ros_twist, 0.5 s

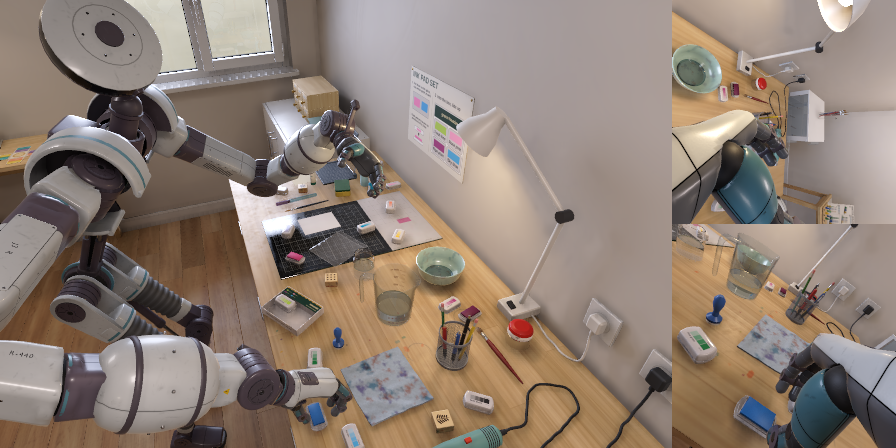R 516 -539 59, 3 0 -100, 96 26 3, 43, tips 22 26 153, 34 89 154, 9 90 155. L 682 -125 410, -33 -94 8, -71 31 63, 85, tips 22 -5 153, 34 -110 155, 9 -111 155. Base. Camera 527 -1075 935, 8 82 -57, 99 -13 -5

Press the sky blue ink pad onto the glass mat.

right_twist: {linear: {x: -0.016, y: 0.039, z: -0.052}, angular: {x: 0.01, y: 0.00, z: -0.13}}
right_gripper: {position: 0.043}
right_thumb: {thumb_x: 0.000, thumb_y: 0.000, thumb_z: 0.000}
right_index: {index_x: 0.000, index_y: 0.000, index_z: 0.000}
right_middle: {middle_x: 0.000, middle_y: 0.000, middle_z: 0.000}
left_twist: {linear: {x: 0.000, y: 0.000, z: 0.000}, angular: {x: 0.00, y: 0.00, z: 0.00}}
left_gripper: {position: 0.085}
left_thumb: {thumb_x: 0.000, thumb_y: 0.000, thumb_z: 0.000}
left_index: {index_x: 0.000, index_y: 0.000, index_z: 0.000}
left_middle: {middle_x: 0.000, middle_y: 0.000, middle_z: 0.000}
cmd_vel: {linear: {x: 0.000, y: 0.000}, angular: {z: 0.000}}
